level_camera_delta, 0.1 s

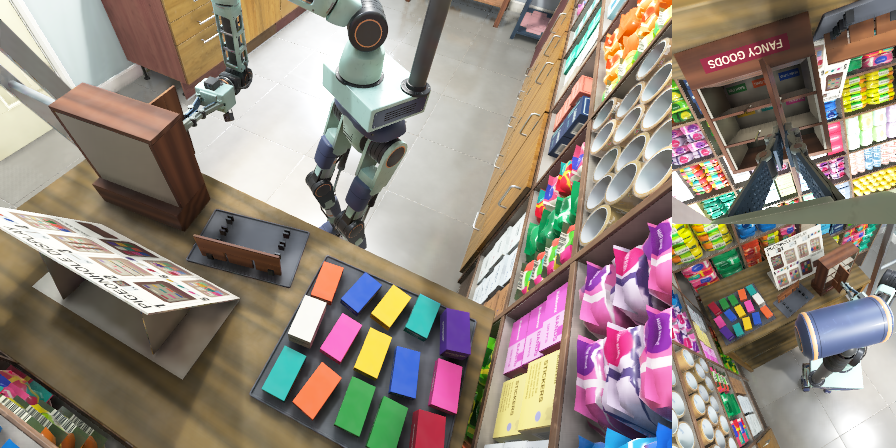R -367 629 754, -36 -5 -93, 93 0 -36, 4. Base. Camera 1656, 6 82 57, 100 -7 0

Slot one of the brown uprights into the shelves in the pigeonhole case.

R499499497503500499496
